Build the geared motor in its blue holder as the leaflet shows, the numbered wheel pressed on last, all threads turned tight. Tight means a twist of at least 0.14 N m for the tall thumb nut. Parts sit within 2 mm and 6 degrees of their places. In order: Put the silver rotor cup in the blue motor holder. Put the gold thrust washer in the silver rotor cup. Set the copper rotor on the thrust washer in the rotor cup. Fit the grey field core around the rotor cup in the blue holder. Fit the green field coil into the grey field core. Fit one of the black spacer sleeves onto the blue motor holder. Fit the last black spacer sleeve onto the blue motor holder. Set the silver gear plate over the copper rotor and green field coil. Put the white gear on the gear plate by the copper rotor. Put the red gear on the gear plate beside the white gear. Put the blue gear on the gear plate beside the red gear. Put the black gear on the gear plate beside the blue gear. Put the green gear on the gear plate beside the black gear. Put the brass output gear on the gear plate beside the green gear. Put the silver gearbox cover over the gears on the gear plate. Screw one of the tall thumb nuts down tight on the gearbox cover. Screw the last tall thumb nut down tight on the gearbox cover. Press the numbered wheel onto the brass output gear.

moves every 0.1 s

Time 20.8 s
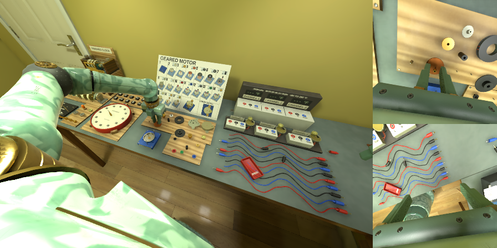C548 R632578283500600499587500451110e629538213 L459629371500600501594501466022e408543328

hold
L500500500500500500478
hold
hold
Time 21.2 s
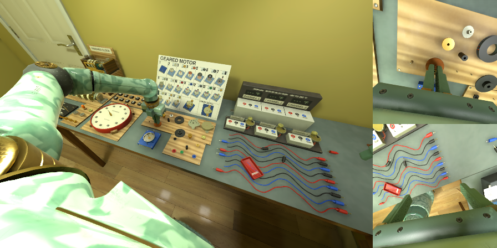C548 R632578283500600499587500451110e629538213 L459629371500600501594501466005e408543328

hold
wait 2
L500494499e501494501
L499486498
L498475492
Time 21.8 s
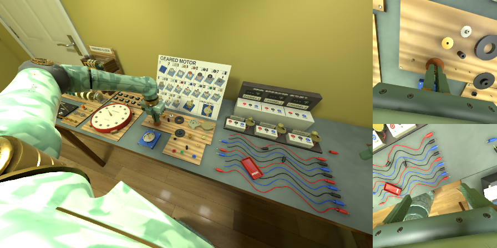C548 R632578283500600499587500451110e629538213 L459625370500600501594501466005e408541328

L496470482
L492474468
L489484456
L488494452
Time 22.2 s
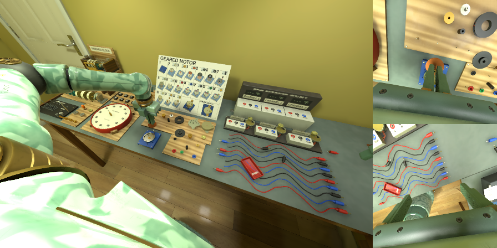C548 R632578283500600499587500451110e629538213 L455616356500600502594501466005e398538322

L489499456
L492504469
L496506483
L499505493
